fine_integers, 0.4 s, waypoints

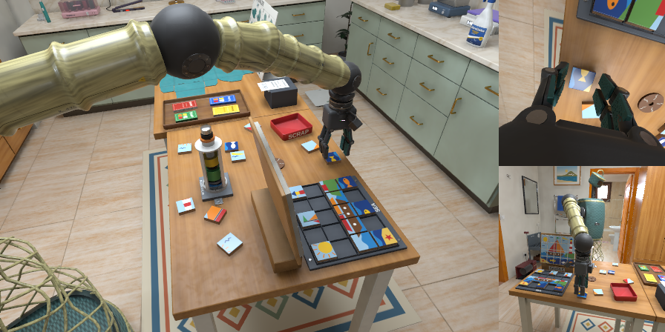R 974 -493 49, 0 0 -100, -80 60 0, 55. Base. Camera 238 -891 653, 53 57 -63, 70 -71 -6
97377,-49320,4886,14054,-28033,9,5519,0,0,0

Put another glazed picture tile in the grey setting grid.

97667,-48924,4500,14427,-27895,5,5520,15,1,4
